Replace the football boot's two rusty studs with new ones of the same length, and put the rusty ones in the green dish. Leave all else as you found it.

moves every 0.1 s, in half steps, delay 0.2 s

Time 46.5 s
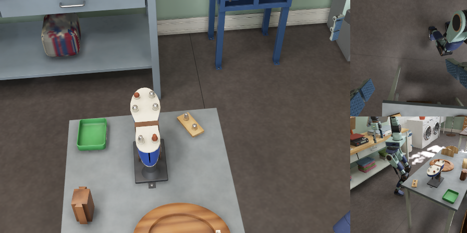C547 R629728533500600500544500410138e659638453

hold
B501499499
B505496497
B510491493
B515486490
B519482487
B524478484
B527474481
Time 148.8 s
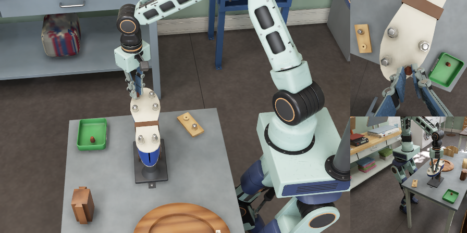C547 R461758525500600500437500422015e542653518

R500502500500392500500e508520536
R500502500500390500500
R500502500500390500500
R500502500500392500500e506526538
R500502500500388498500
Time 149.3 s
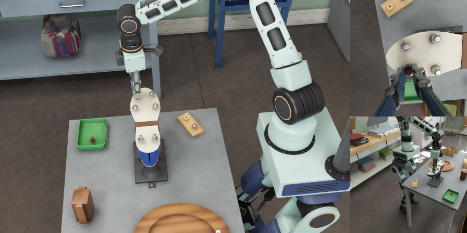C547 R461758525500600500535500406015e544658527

R500502500500390498500
R500502500500388500500e506532536
R500502500500390500500
R500502500500392500500e504536534
R500502498500392500500
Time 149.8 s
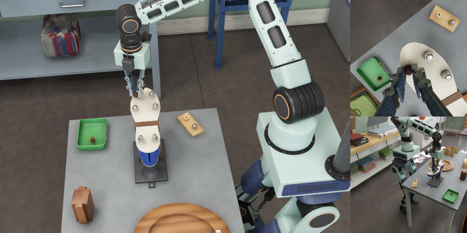C547 R461758525500600500599500484015e546665537

R500502500500392500500
R500502500500400498500e499534526
R500502500500418498500
R500502500500452500500
R500502500500482500500
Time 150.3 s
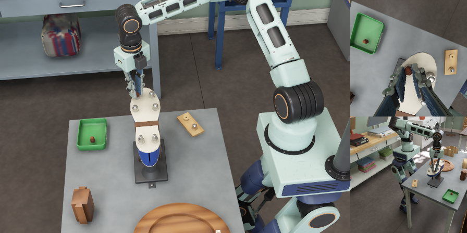C547 R461758525500600500569500572015e546674545

hold
hold
R500502500500500500510
hold
hold
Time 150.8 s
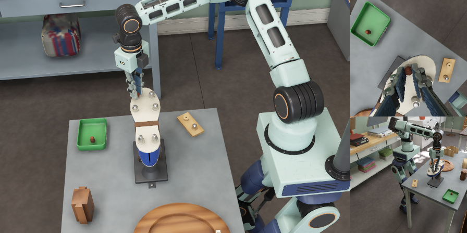C547 R461758525500600500558500581015e546676546

hold
R502500498500506500500
R500500500500536500500
R500500500500570500500e501480486
R500498500500594500500
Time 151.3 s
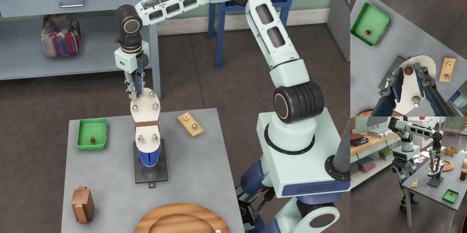C547 R461758525500600500562500579025e546676546

R500500500500606500500
R498500498500610502500e501468472
R500500500500612502500
R502498500500608500500
R500498500500612500500e495470468
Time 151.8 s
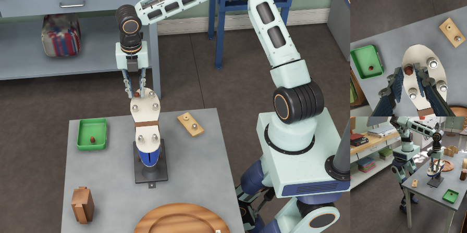C547 R461758525500600500600500498025e546668540

R498500500500610500500
R500500502500612500500
R500500500500612502500e496474466
R500500500500610502500
R500500500500608500500
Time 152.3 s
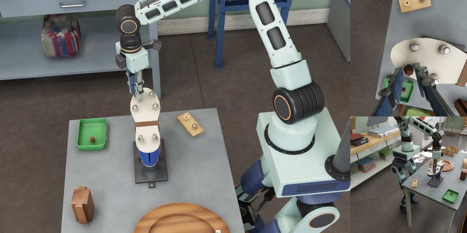C547 R461758525500600500547500412025e544660530

R500498500500610500500e493482468
R500500500500608500500
R502500500500610502500
R500498498500610502500
R500500500500612500500e493488472
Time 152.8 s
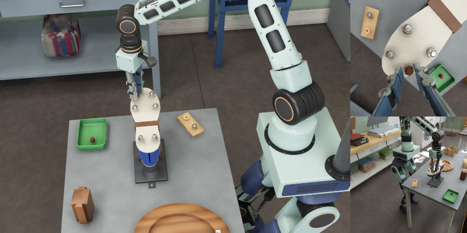C547 R461758525500600500449500414025e542655521

R500500502500612500500
R500500502500610500500
R500500498500612502500e493492474
R500500498500610502500
R500500500500610500500
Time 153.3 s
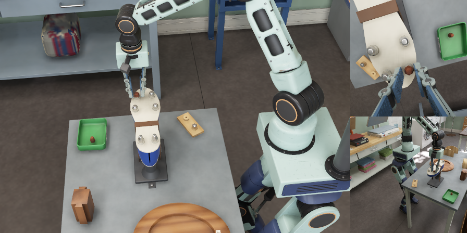C547 R461758525500600500400500502025e540651513

R500500500500606500500
R500500500500598500500
R500500500500584500500e495496488
R500500500500550500500
hold
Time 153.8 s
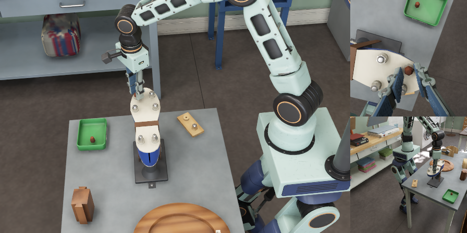C547 R461758525500600500446500584025e538649506

R500500500500502500500
R500500500500500502486
R500500500
hold
hold
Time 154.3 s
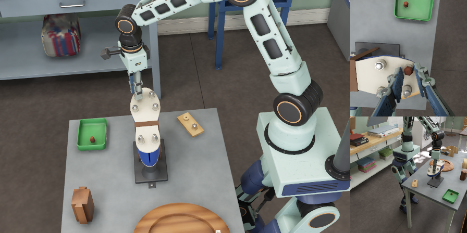C547 R461758525500600500459500591022e538649505

hold
hold
R498500500500500498495
hold
R500500500500500500500
hold
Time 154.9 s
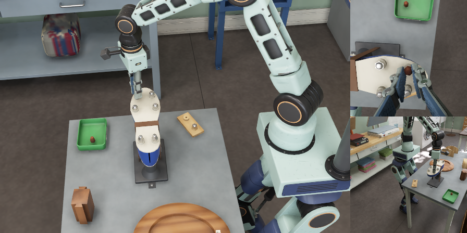C547 R461758525501600500459500591015e538649505

hold
hold
hold
R500500500500464500500
R500500500500426500500
R500500500500404500500
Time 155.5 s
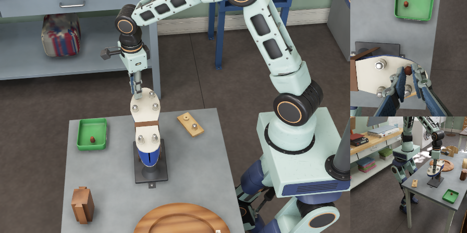C547 R461758525500600500456500590015e538649505

R500500500500396500500e509506526
R500500500500390500500
R500500500500390500500
R500500500500390500500e509510530
R500500500500388498500
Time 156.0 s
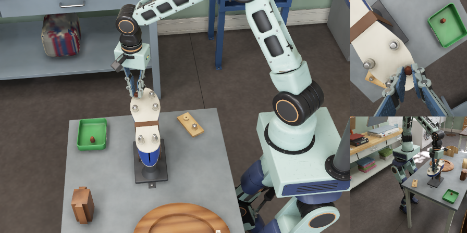C547 R461758525500600500401500517015e540650510

R500500500500388498500
R500500500500388500500e510512534
R500500500500390500500
R500500500500390498500
R500500500500390498500e508520534
